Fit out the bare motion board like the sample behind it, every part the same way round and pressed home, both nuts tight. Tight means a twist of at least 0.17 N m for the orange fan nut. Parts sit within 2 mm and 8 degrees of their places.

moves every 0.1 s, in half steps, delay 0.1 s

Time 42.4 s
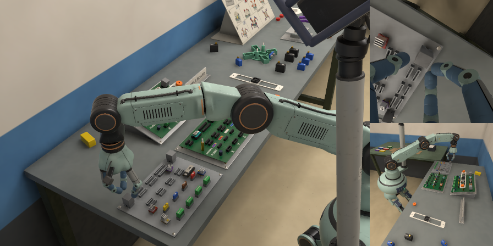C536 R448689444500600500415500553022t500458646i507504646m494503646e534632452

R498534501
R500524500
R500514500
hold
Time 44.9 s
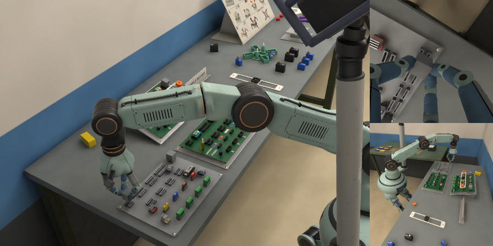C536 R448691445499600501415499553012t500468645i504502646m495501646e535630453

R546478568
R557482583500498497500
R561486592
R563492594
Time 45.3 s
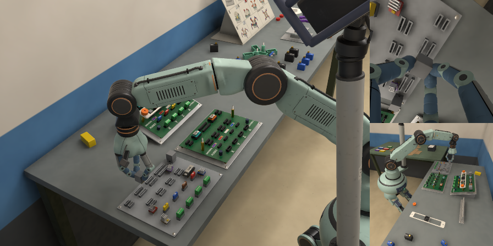C536 R457686459500600501415499553012t500468645i504502646m495501646e544615462

R564494595502498499500
R563496594
R564500595
R564502595
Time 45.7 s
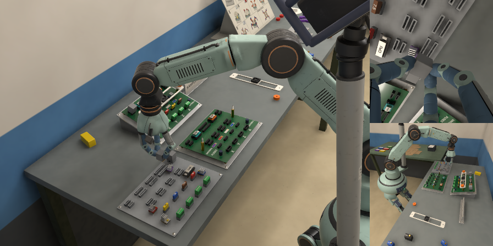C536 R471685480500600501414500552012t500468645i504502646m495501646e556603472

R561504592502498499500
R557510583503498497500
R549514571
R534520550
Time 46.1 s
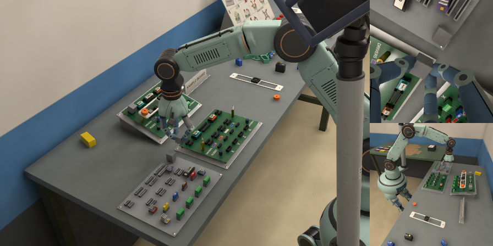C536 R485686500501600501414500551012t500468645i504502646m495501646e565598479

R519524529
R507518512
hold
hold
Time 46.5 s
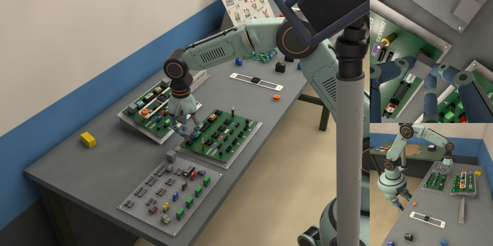C536 R490690507501600502414500551012t500468645i504502646m495501646e567597481

hold
hold
R499504498500498500500
R499506498502498499500
R500508500
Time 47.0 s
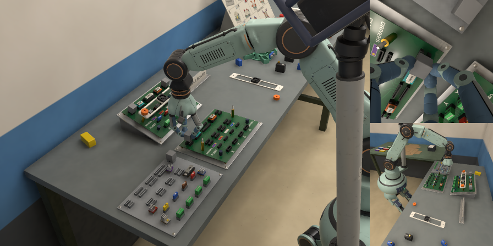C536 R490691507501600502413500550012t500468645i504502646m495501646e567597481

R500510500
R500516500
R500522500
R500532500
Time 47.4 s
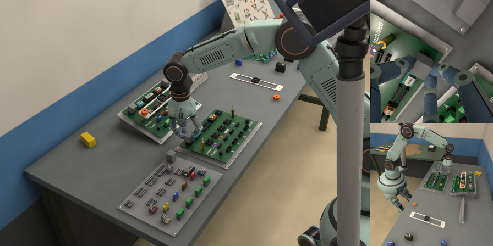C536 R490692507502600503413500550012t500468645i504502646m495501646e566598481

R500540500t500531485
R501536502
R500528500
R500518500
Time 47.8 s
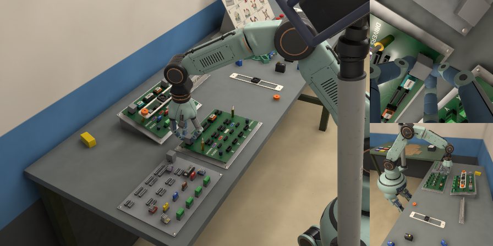C536 R490694507502600502413500550011t500468645i504502646m495501645e566598482

R500508500
R500502500500500500500
R500496500
hold
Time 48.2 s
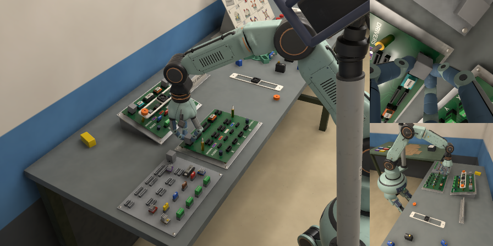C536 R490694507502600502413501550012t500468645i504502646m495501646e566598482

hold
Rt500512496i476487480m524488482
Rt500488500i501501499m500502500
Rt500484500
Rt500482499
Rt500494500
